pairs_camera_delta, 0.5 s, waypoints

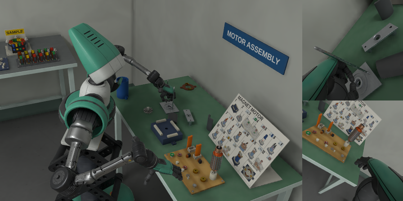R 44 326 1329, -2 84 55, 94 -18 31, 96, tips 16 -23 118, 21 116 118, 4 117 119, -12 117 116, -28 113 96. L 105 7 2025, -6 76 64, -97 11 -23, 0, tips 17 -37 107, 19 -53 108, 6 -43 74, -10 -40 66, -22 -39 60. Base. Camera 1161, 3 -84 -54

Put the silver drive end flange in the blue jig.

R: position x=+1 y=+0 z=+1 rotation rx=-0.1 ry=-0.1 rz=-0.2 thumb thumb_x=+0 thumb_y=+0 thumb_z=+0 index index_x=+0 index_y=+0 index_z=+0 middle middle_x=+0 middle_y=+0 middle_z=+0 ring ring_x=+0 ring_y=+0 ring_z=+0 little little_x=+0 little_y=+1 little_z=-1 | L: position x=+5 y=+5 z=+15 rotation rx=-0.1 ry=+1.6 rz=+1.0 grip=+26 thumb thumb_x=-2 thumb_y=+19 thumb_z=+1 index index_x=-3 index_y=-24 index_z=+0 middle middle_x=+0 middle_y=+0 middle_z=+0 ring ring_x=+0 ring_y=+0 ring_z=+0 little little_x=+0 little_y=+0 little_z=+0 | base forward=+0 left=+0 turn_left=+0.0
